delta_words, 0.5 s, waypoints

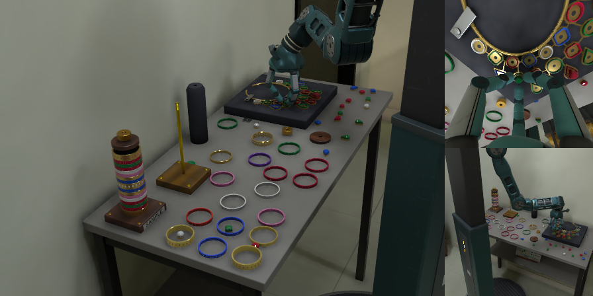R 156 682 1489, 0 100 0, 99 0 -14, 20, tips 0 -18 152, 16 9 152, -16 9 152. Base. Camera 739, -2 49 87, 100 5 0

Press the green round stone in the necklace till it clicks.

R right 1 up 7 close 15t500508500i495497500m507497500 B500500500
